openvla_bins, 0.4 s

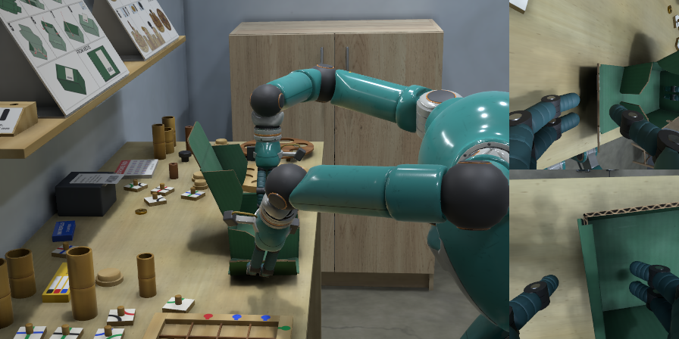R 32 79 1785, 2 98 21, -10 21 -97, 74, tips 0 -46 145, 12 45 146, -12 45 146. L 8 151 1429, -19 53 83, 7 -83 55, 30, tips 0 25 146, 12 -23 147, -12 -23 146. Base. Camera 635, -3 -96 -29

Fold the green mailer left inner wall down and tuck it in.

127 132 124 134 125 126 151 128 128 128 128 128 128 128 128 128 128 128 128 128 128 128 61 128 128 128 128 128 128 128 128 128 128 128 128
